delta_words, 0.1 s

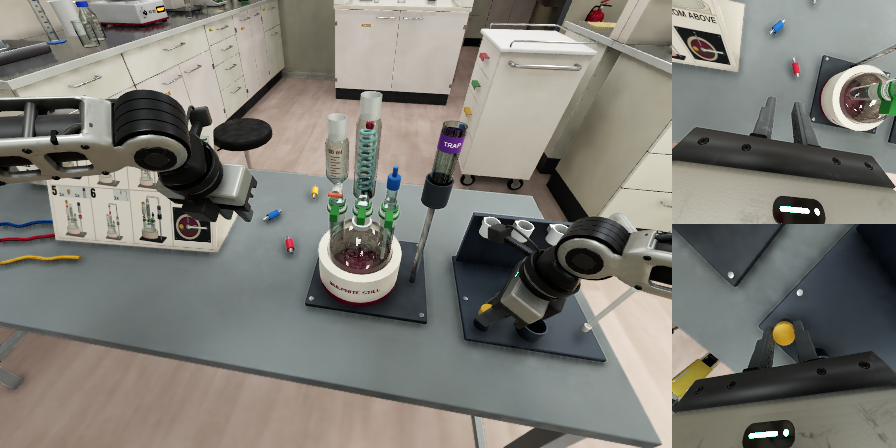R 269 463 284, -19 97 17, 67 0 74, 27. L -162 313 375, 8 88 47, 98 0 -17, 24. Base. Head 8 42. Camera 515, 0 67 74, 100 0 0

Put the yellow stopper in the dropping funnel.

R up 10 close 27 B500500500 E499500
